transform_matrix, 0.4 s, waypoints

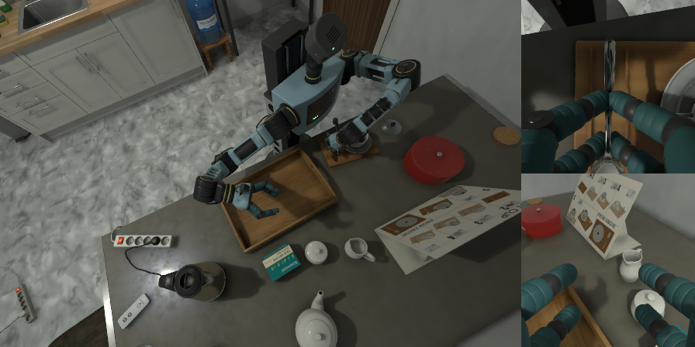R 325 -491 1066, 71 60 -37, 65 -76 1, 45, tips 19 -30 131, 19 31 131, -19 30 131, -19 -30 131. L 246 -55 824, -35 19 -91, 48 88 0, 0, tips 18 7 131, 19 -5 131, -19 -5 130, -19 4 130. Base. Camera 526 -613 1781, -39 20 -90, 67 73 -13
right matrix: 0.274 0.648 0.711 0.325 0.243 -0.762 0.600 -0.491 0.930 0.009 -0.366 1.066; gripper: 0.045; thumb: 0.019 -0.030 0.131; index: 0.019 0.031 0.131; middle: -0.019 0.030 0.131; ring: -0.019 -0.030 0.131
left matrix: -0.804 0.478 -0.354 0.246 0.436 0.879 0.194 -0.055 0.404 0.001 -0.915 0.824; gripper: 0.000; thumb: 0.018 0.007 0.131; index: 0.019 -0.005 0.131; middle: -0.019 -0.005 0.130; ring: -0.019 0.004 0.130
base: 0.000 0.000 0.000

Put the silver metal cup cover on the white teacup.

right matrix: 0.274 0.648 0.711 0.326 0.244 -0.762 0.600 -0.491 0.930 0.009 -0.366 1.066; thumb: 0.019 -0.031 0.131
left matrix: -0.804 0.477 -0.354 0.244 0.436 0.879 0.194 -0.053 0.404 0.002 -0.915 0.786; thumb: 0.018 0.001 0.128; index: 0.019 0.003 0.127; middle: -0.019 0.001 0.127; ring: -0.019 -0.002 0.127
